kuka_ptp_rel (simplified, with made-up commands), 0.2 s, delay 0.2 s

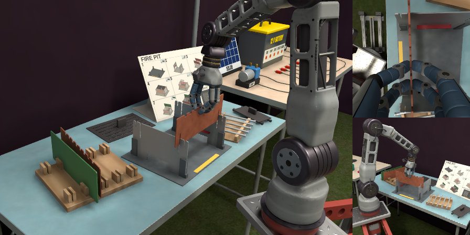R joints 81 5 120 11 58 -28, 415 -384 199, 16 8 -98, 51 -86 1, 0, tips 18 -6 146, 18 6 146, -18 6 146, -18 -6 146. Torso joints 293. Base. Camera 972 585 681, -39 -82 -42, -91 41 6

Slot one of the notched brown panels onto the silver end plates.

PTP_REL {A1 0.04, A2 0.71, A3 0.70, A4 0.19, A5 -1.37, A6 -0.38}
